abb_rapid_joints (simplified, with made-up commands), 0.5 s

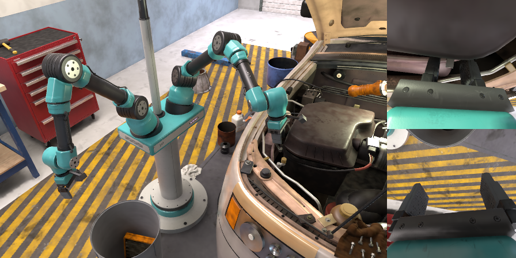R joints 75 17 127 0 19 -106, 73 -660 823, 7 6 -100, 51 -86 -1, 94. L joints -26 52 74 -29 56 48, 749 -11 1012, 21 1 -98, 12 -99 2, 36. Camera 1102 -977 1802, -53 61 -60, 78 63 -4
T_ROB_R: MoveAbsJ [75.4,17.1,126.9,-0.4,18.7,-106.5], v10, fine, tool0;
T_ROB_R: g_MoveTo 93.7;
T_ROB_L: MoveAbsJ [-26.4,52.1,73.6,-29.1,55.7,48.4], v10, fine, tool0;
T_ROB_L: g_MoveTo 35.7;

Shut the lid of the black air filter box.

T_ROB_L: MoveAbsJ [-26.3,52.7,74.0,-29.5,55.1,48.3], v30, fine, tool0;
T_ROB_L: g_MoveTo 0.0;
